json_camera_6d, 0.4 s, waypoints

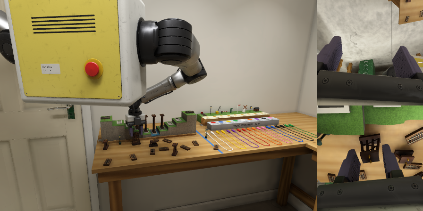R -122 145 1003, 0 97 23, 92 -9 38, 43. L -555 -365 844, 0 97 24, 99 4 -16, 94. Base. Camera 444, 0 -97 -24
{"right": {"position": [-0.122, 0.145, 1.003], "rotation": [-0.391, -0.212, 0.896, 0.921, -0.095, 0.379], "gripper": 0.043}, "left": {"position": [-0.555, -0.365, 0.844], "rotation": [0.162, -0.233, 0.959, 0.987, 0.036, -0.158], "gripper": 0.094}, "base": [0.000, 0.000, 0.000]}

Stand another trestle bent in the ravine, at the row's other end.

{"right": {"position": [-0.121, 0.145, 1.004], "rotation": [-0.391, -0.213, 0.896, 0.920, -0.095, 0.379], "gripper": 0.003}, "left": {"position": [-0.555, -0.365, 0.844], "rotation": [0.162, -0.233, 0.959, 0.987, 0.036, -0.158], "gripper": 0.094}, "base": [0.000, 0.000, 0.000]}
